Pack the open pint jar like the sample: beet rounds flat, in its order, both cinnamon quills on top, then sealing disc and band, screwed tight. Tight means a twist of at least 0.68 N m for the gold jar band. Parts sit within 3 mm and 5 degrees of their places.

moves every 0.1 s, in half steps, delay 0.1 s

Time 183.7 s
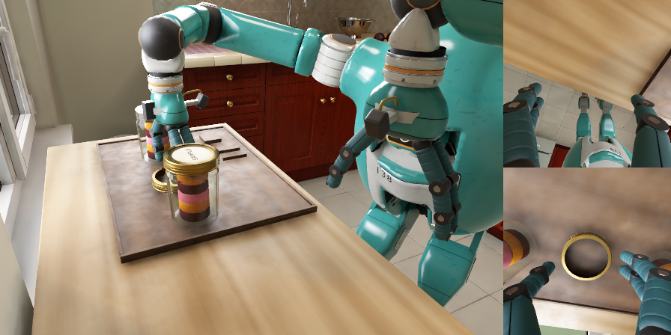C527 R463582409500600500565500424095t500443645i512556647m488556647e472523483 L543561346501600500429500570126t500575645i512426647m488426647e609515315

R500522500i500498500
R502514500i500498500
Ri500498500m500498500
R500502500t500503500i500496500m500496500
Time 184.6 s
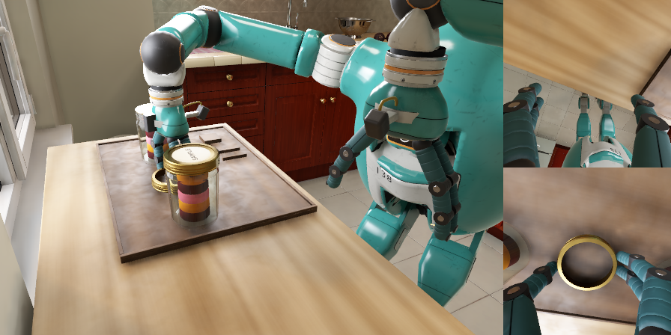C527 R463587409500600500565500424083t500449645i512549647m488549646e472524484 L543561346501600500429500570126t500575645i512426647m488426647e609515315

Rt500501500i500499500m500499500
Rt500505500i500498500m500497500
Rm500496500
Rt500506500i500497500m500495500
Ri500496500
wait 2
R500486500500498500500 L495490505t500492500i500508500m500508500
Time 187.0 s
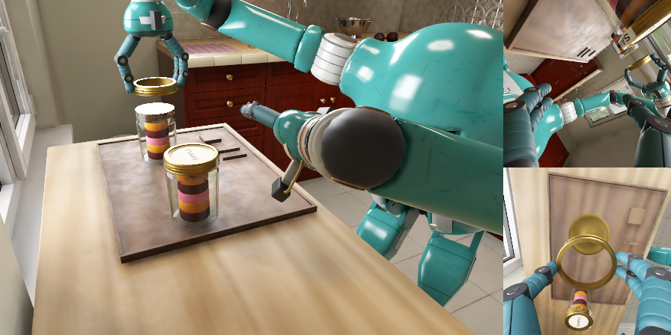C527 R452546431501600500578499563082t500449645i512548646m488548646e477516495 L510553379474527593418444493106t500562646i512439647m488439647e598551316

R488522525500476500500 L460500548529456478500
R494520511 L458502548526454475500
R499514504 L458502550521454472500
L459502552515456469500
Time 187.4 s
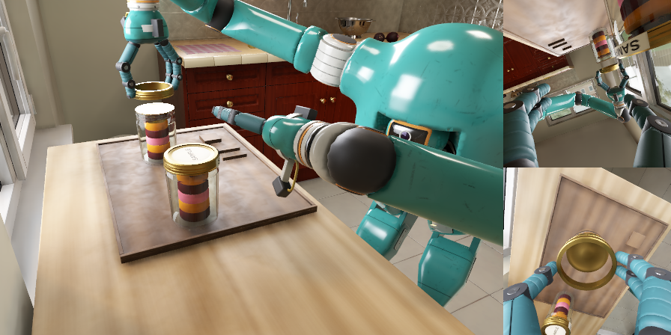C527 R449550437500600500563500577082t500449645i512548646m488548646e478517501 L500553390447512584419464454108t500563646i512438647m488438647e600554315

R500502500 L459502552512458467500
L462502548508462466500
L463502541504466467500
L460502538499470470500
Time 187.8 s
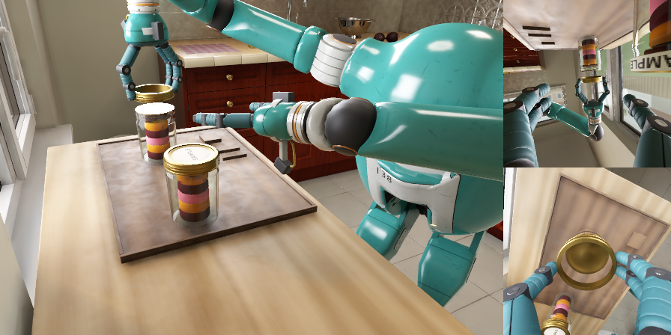C527 R449551437500600500564500577082t500449645i512548646m488548646e479517501 L490553401428520566431489428108t500563646i512438647m488438647e593528319

L457506541498478476500e449394587
R500500500500498500500 L455510543497486484500e450450572
L456516547e450486560
L456518547e453504551
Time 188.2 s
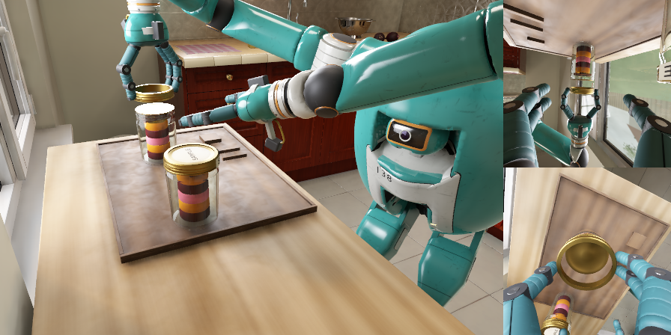C527 R449551437500600500563500577082t500449645i512548646m488548646e479517501 L481555409423533554443500418108t500563646i512438647m488438647e581506336

L458520546e456514547
L461530544
L464540537
L471544530
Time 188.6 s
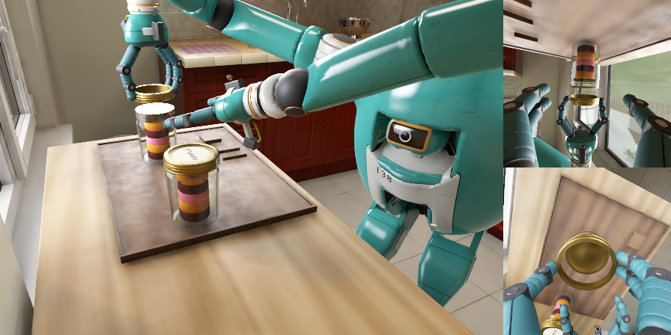C527 R449551437500600500563500578082t500449645i512548646m488548646e479517501 L471560419423534553443500418108t500563646i512438647m488438647e571509346

L481548520
L492544510
L497536505
L498526500
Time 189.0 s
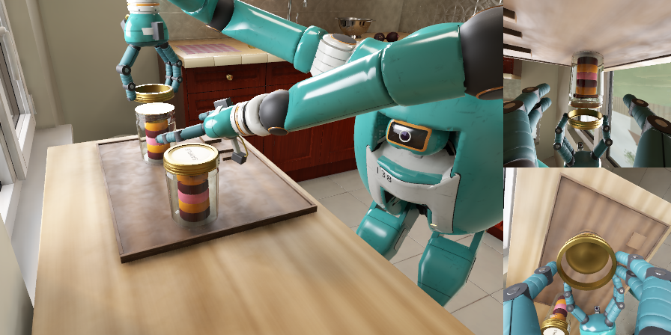C527 R449551437500600500563500578082t500449645i512548646m488548646e479517501 L467570424423534553443500418108t500563646i512438647m488438647e565518350

L500518500
L500510500
hold
hold
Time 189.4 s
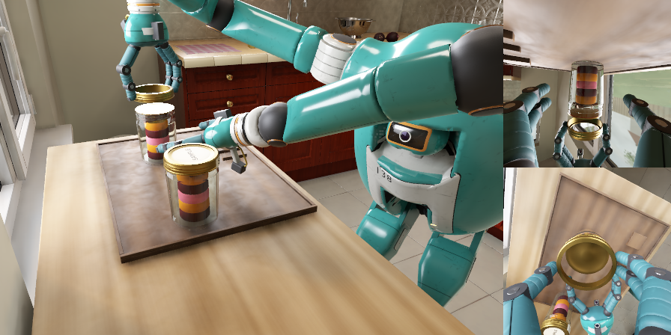C527 R449551437500600500563500578082t500449645i512548646m488548646e479517501 L466574424422534553443500418108t500563646i512438647m488438647e564522350

hold
L484500511
L466502525
L452504537
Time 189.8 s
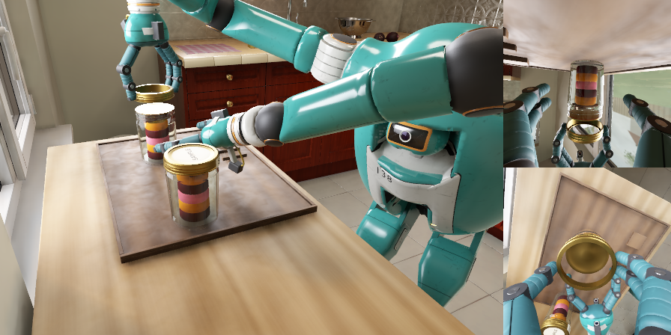C527 R449551437500600500563500578082t500449645i512548646m488548646e479517501 L464574426423534553443500418108t500563646i512438647m488438647e563522351

L444504541t500497500i500503500m500503500
L446502538t500495501i500504501m500504501
L457502532t500497500i500503500m500503500
L471500522t500497500i500505500m500505500
